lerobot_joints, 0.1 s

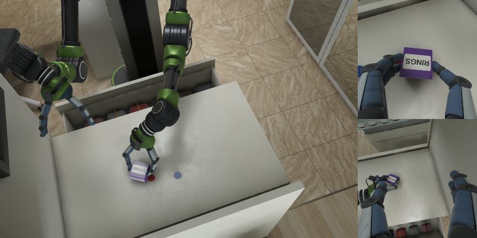R joints 24 41 111 56 -112 98, 666 -359 1063, 66 -8 -75, -11 -99 0, 126, tips 0 -75 146, 12 74 147, -12 74 147. L joints -25 48 47 50 -67 57, 766 -195 816, 59 -37 -72, -53 -85 0, 54, tips 0 35 145, 12 -36 146, -12 -36 146. Torso joints 462. Camera 1275 -145 1937, -50 11 -86, 32 95 -6
{"right_j1.pos": 24.0, "right_j2.pos": 41.1, "right_j3.pos": 111.5, "right_j4.pos": 55.6, "right_j5.pos": -111.9, "right_j6.pos": 98.2, "right_grip.pos": 100, "right_thumb_x.pos": 0.0, "right_thumb_y.pos": -74.8, "right_thumb_z.pos": 145.6, "right_index_x.pos": 11.5, "right_index_y.pos": 73.6, "right_index_z.pos": 146.7, "right_middle_x.pos": -11.5, "right_middle_y.pos": 73.6, "right_middle_z.pos": 146.7, "left_j1.pos": -24.7, "left_j2.pos": 48.2, "left_j3.pos": 47.5, "left_j4.pos": 50.3, "left_j5.pos": -67.1, "left_j6.pos": 57.4, "left_grip.pos": 43, "left_thumb_x.pos": 0.0, "left_thumb_y.pos": 35.3, "left_thumb_z.pos": 145.1, "left_index_x.pos": 11.5, "left_index_y.pos": -36.1, "left_index_z.pos": 146.5, "left_middle_x.pos": -11.5, "left_middle_y.pos": -36.3, "left_middle_z.pos": 146.2, "t1.pos": 462.0}

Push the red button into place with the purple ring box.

{"right_j1.pos": 24.0, "right_j2.pos": 41.1, "right_j3.pos": 111.5, "right_j4.pos": 55.6, "right_j5.pos": -111.9, "right_j6.pos": 98.2, "right_grip.pos": 100, "right_thumb_x.pos": 0.0, "right_thumb_y.pos": -74.8, "right_thumb_z.pos": 145.6, "right_index_x.pos": 11.5, "right_index_y.pos": 73.6, "right_index_z.pos": 146.8, "right_middle_x.pos": -11.5, "right_middle_y.pos": 73.6, "right_middle_z.pos": 146.8, "left_j1.pos": -22.0, "left_j2.pos": 49.6, "left_j3.pos": 44.9, "left_j4.pos": 51.5, "left_j5.pos": -68.5, "left_j6.pos": 54.6, "left_grip.pos": 32, "left_thumb_x.pos": 0.0, "left_thumb_y.pos": 22.4, "left_thumb_z.pos": 142.6, "left_index_x.pos": 11.5, "left_index_y.pos": -24.5, "left_index_z.pos": 144.7, "left_middle_x.pos": -11.5, "left_middle_y.pos": -25.4, "left_middle_z.pos": 144.5, "t1.pos": 462.1}
